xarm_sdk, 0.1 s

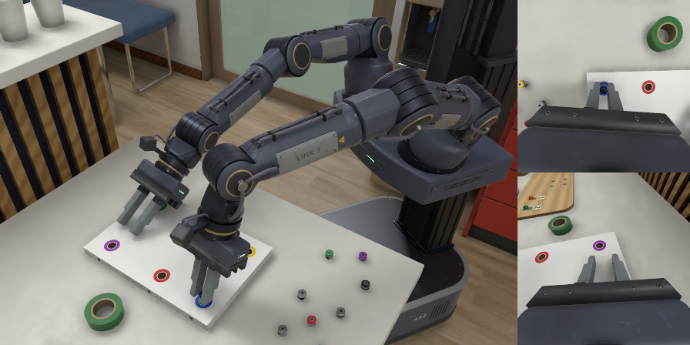R 807 163 31, 76 37 -53, 44 -90 0, 30. L 725 380 44, 31 16 -93, 47 -88 0, 14. Camera 814 852 687, -29 -72 -63, -93 37 0
right.set_servo_cartesian([807.2, 163.3, 30.8, 180.0, -57.8, 25.9])
right.set_gripper_position(235)
left.set_servo_cartesian([724.8, 379.7, 43.8, 179.8, -20.8, 28.0])
left.set_gripper_position(105)

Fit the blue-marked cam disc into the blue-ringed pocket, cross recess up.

right.set_servo_cartesian([806.1, 163.2, 24.6, 179.9, -57.0, 26.0])
left.set_servo_cartesian([724.6, 378.8, 39.9, 179.8, -20.8, 28.1])
left.set_gripper_position(1)
